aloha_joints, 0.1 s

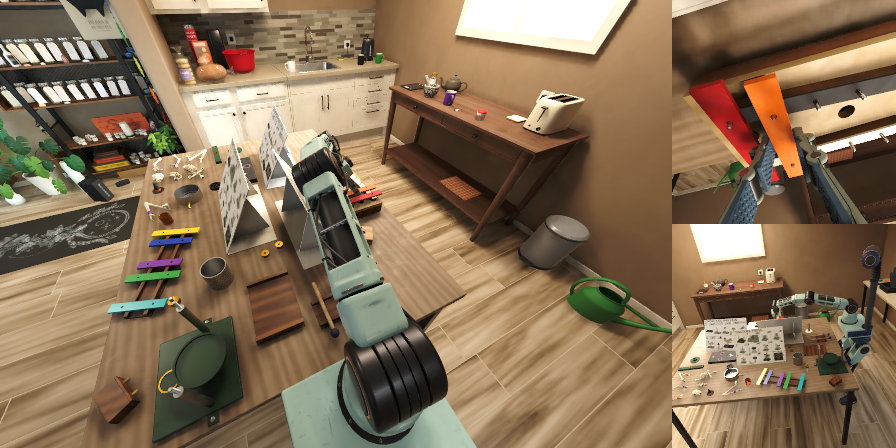R joints 3 70 -31 46 -1 60 77, 690 -309 893, 0 -50 -87, 100 1 0, 27. Torso joints 355. Base. Camera -6 101 1494, 64 -29 -71, -42 -91 0
[0.053, 1.216, -0.533, 0.806, -0.013, 1.040, 1.345, 0.19, 0.355, 0.000, 0.000, 0.000]

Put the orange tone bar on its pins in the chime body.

[0.053, 1.218, -0.533, 0.810, -0.013, 1.034, 1.347, 0.00, 0.356, 0.000, 0.000, 0.000]
